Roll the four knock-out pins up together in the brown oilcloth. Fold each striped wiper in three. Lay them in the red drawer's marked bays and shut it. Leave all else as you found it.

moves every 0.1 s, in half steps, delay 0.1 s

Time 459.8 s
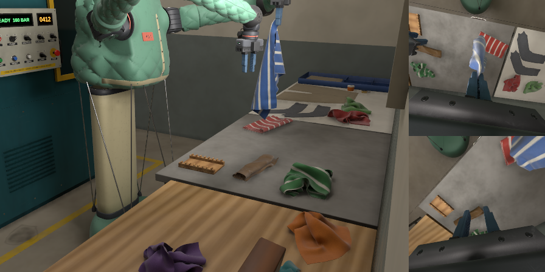C519 R547565652500600500581500558030e448475580 L583520702500600500550500586002e580498824

L506500492489494478500
L510500491485494473500
L510500491484492469500e497500511
L512500492484492469500
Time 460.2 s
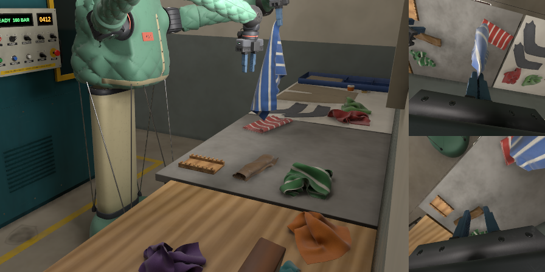C519 R546565652500600500581500558030e448475580 L585521701517598492546499589002e580498827

L512498492486492469500
L512500490486492469500
L511500488486492469500
L512500490487492471500
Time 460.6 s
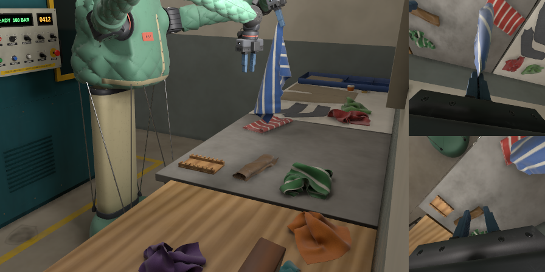C519 R547565652500600500581500558030e448475580 L589522699541590483540499592002e579498831

L512498490488490468500
L510498493490490468500
L510500491490490468500
L512498490491490469500
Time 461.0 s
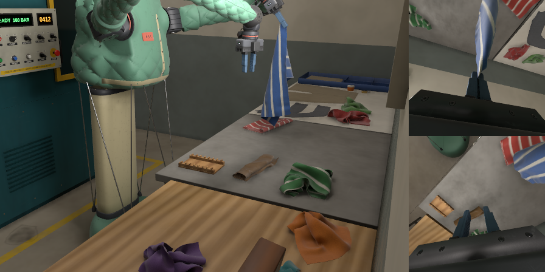C519 R547565652500600500581500558030e448475580 L592522697561577480533499594002e579498831

L512500490490490468500e505504482
L512498492490490468500
L510498493492490467500
L510498491492490469500
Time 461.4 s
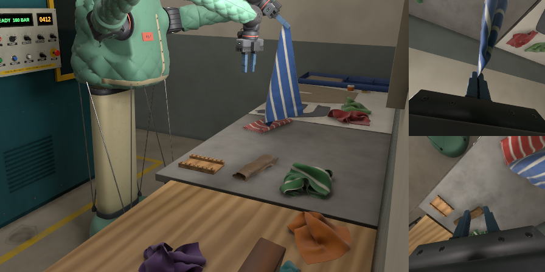C519 R547565652500600500581500558030e448475580 L595522695576562480527499596002e579498830

L510500491492490467500
L510498491491490469500
L506498494492492475500
L503496495495494483500
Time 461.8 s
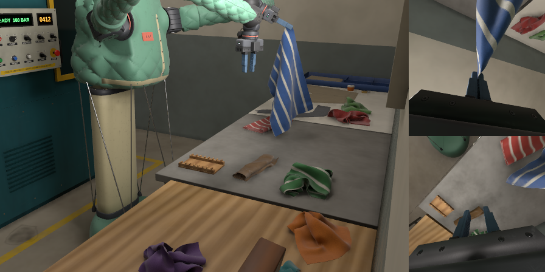C519 R547565652500600500581500558030e448475580 L598523693589541482520500598002e581500825

hold
L496496499499498496500
L496496501
hold
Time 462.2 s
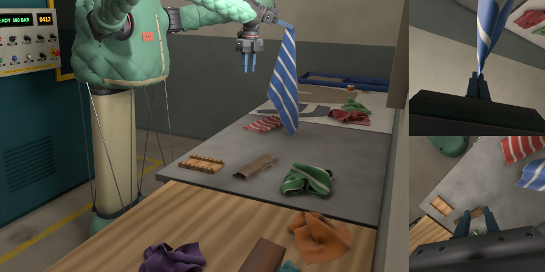C519 R546565652500600500581500558030e448475580 L598523693591537483518500598002e581500824

hold
hold
hold
L498498501
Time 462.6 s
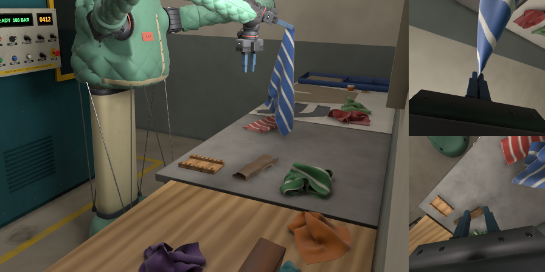C519 R546565652500600500581500558030e448475580 L598523693591537483518500598002e581500824

hold
hold
L498496499
hold
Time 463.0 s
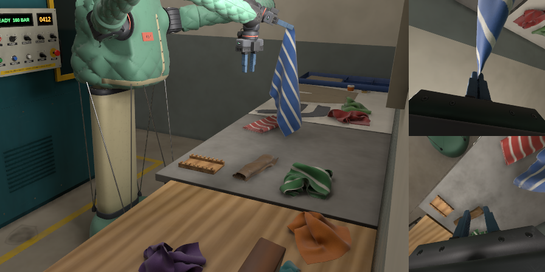C519 R546565652500600500581500558030e448475580 L598523693591537483518500598002e581500824

hold
hold
hold
hold
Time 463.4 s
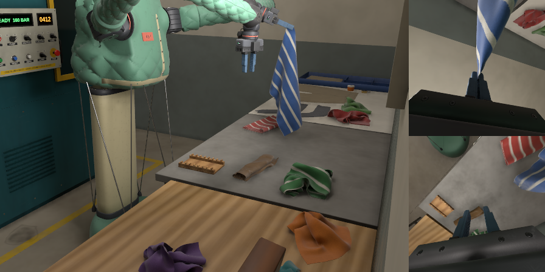C519 R546565652500600500581500558030e448475580 L598523693591537483518500598002e581500824

hold
hold
hold
hold
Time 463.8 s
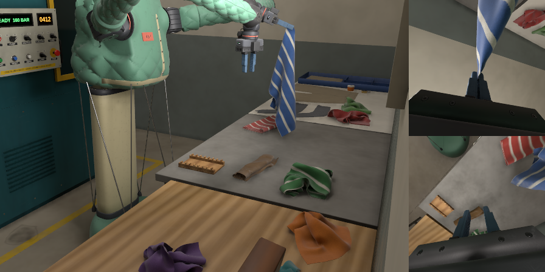C519 R546565652500600500581500558030e448475580 L598523693591537483518500598002e581500824

hold
hold
hold
hold
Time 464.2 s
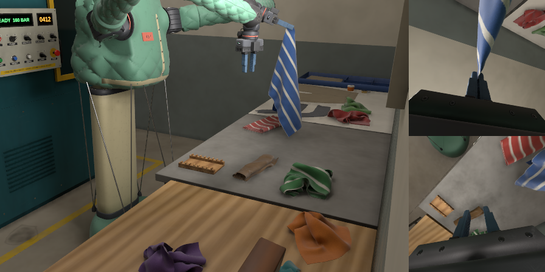C519 R546565652500600500581500558030e448475580 L598523693591537483518500598002e581500824

hold
hold
hold
hold
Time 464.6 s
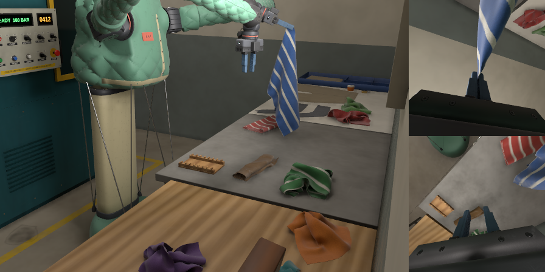C519 R546565652500600500581500558030e448475580 L598523693591537483518500598002e581500824

hold
hold
hold
hold
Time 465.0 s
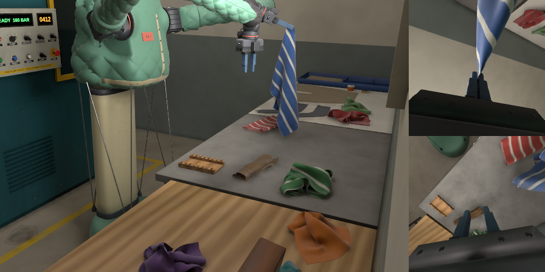C519 R546565652500600500581500558030e448475580 L598523693591537483518500598002e581500824

hold
hold
hold
hold
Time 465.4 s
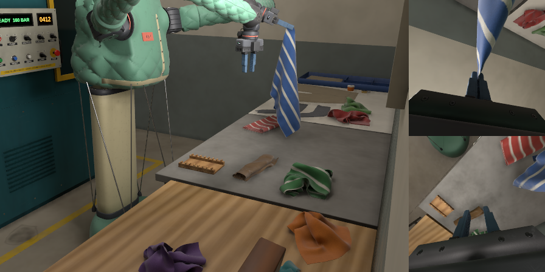C519 R546565652500600500581500558030e448475580 L598523693591537483518500598002e581500824

hold
hold
hold
hold
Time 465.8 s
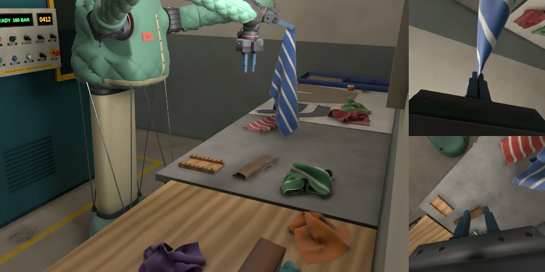C519 R546565652500600500581500558030e448475580 L598523693591537483518500598002e581500824

hold
hold
hold
hold
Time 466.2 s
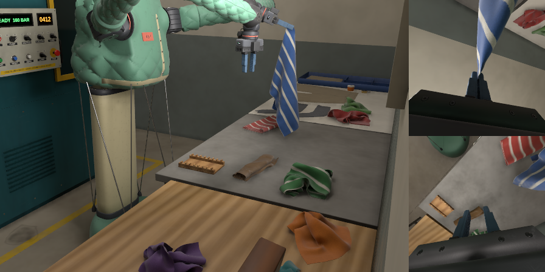C519 R546565652500600500581500558030e448475580 L598523693591537483518500598002e581500824

hold
hold
hold
hold
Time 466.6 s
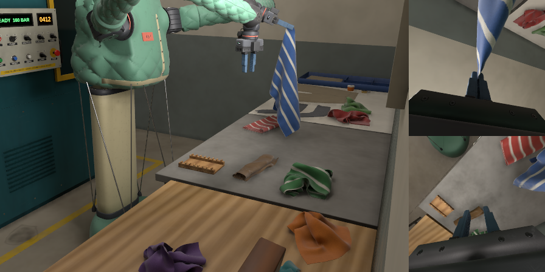C519 R546565652500600500581500558030e448475580 L598523693591537483518500598002e581500824

hold
hold
hold
hold
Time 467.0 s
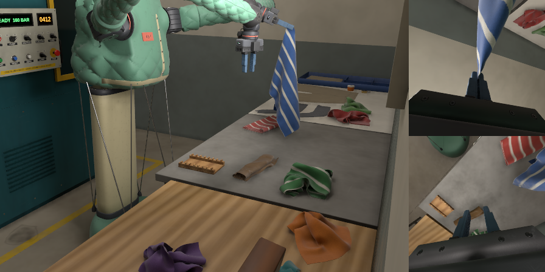C519 R546565652500600500581500558030e448475580 L598523693591537483518500598002e581500824

hold
hold
hold
hold
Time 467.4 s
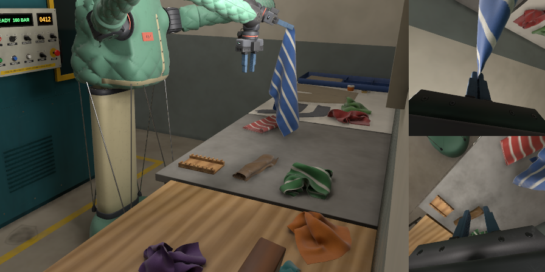C519 R546565652500600500581500558030e448475580 L598523693591537483518500598002e581500824

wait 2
L504494507500496494500
L512490513500494485500
L521486521499492477500
L527482525497490471500
